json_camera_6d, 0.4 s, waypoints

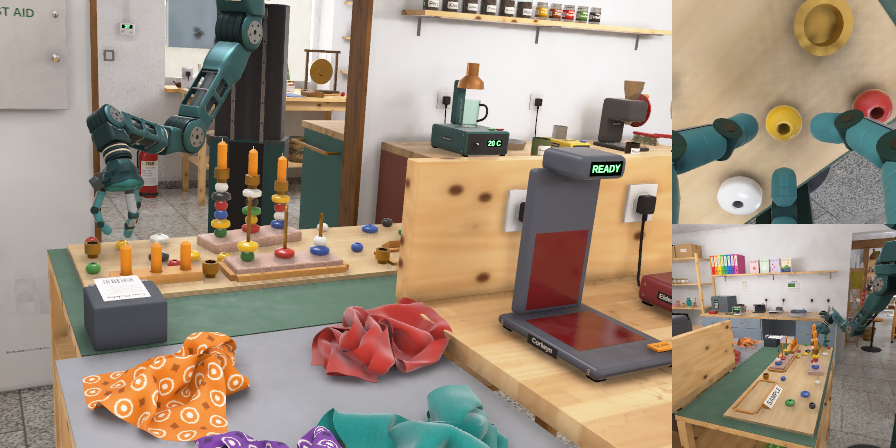R -487 10 1648, -6 96 26, -67 -23 71, 41, tips 0 -29 152, 25 14 153, -25 14 152. Base. Camera 525, 6 -96 -26
{"arm": {"position": [-0.487, 0.010, 1.648], "rotation": [-0.745, 0.128, -0.655, -0.665, -0.229, 0.711], "gripper": 0.041, "thumb": [0.000, -0.029, 0.152], "index": [0.025, 0.014, 0.153], "middle": [-0.025, 0.014, 0.152]}, "base": [0.000, 0.000, 0.000]}

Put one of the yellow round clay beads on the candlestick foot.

{"arm": {"position": [-0.487, 0.020, 1.650], "rotation": [-0.743, 0.123, -0.658, -0.667, -0.227, 0.710], "gripper": 0.041, "thumb": [0.000, -0.029, 0.152], "index": [0.025, 0.014, 0.152], "middle": [-0.025, 0.015, 0.152]}, "base": [0.000, 0.000, 0.000]}
